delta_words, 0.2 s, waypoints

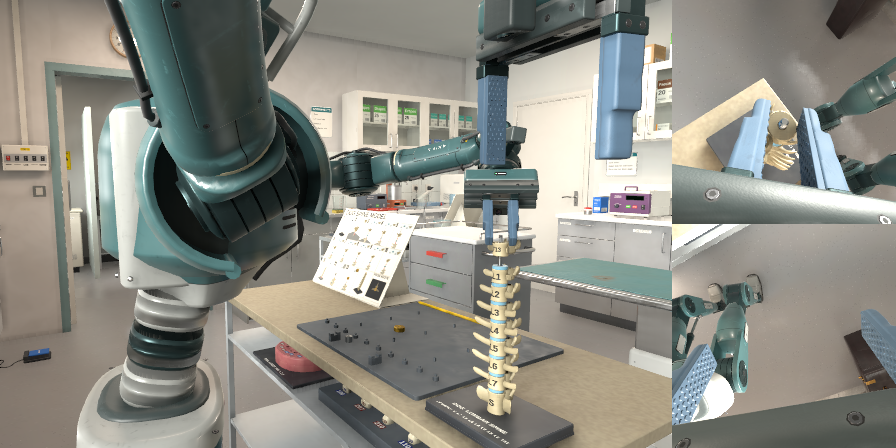R 156 -22 354, 0 100 0, 31 0 -95, 110. L 246 89 695, -20 71 -68, -96 0 28, 22. Base. Camera 1233, 0 10 100, 100 1 0

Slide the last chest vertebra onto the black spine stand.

R right 0 L down 13 close 3 B500500500
